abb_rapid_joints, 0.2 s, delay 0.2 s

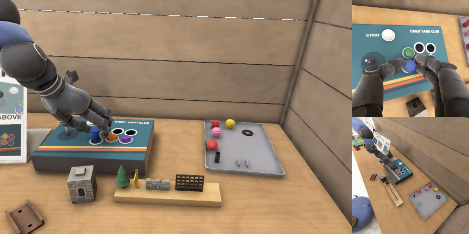R joints 91 -7 119 131 39 -40 -55, 424 -690 97, 17 -51 -84, -80 -57 19, 27, tips 0 -26 177, 15 22 178, -15 24 178. Torso joints 796. Base. Camera -149 -472 443, 65 -60 -47, -67 -75 3
MoveAbsJ [90.7,-6.7,118.9,131.0,39.3,-40.0,-55.0], vmax, fine, tool0;
g_MoveTo 26.5;
Set_thumb [0.0,-25.6,176.6];
Set_index [15.2,22.4,177.6];
Set_middle [-15.2,24.4,178.3];
Set_torso [795.6];
Set_base [0.0,0.0,0.0];

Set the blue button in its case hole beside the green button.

MoveAbsJ [89.6,-7.0,119.5,130.3,38.5,-40.6,-53.4], vmax, fine, tool0;
g_MoveTo 25.0;
Set_thumb [0.0,-24.5,176.5];
Set_index [15.2,21.7,177.5];
Set_middle [-15.2,22.9,178.0];
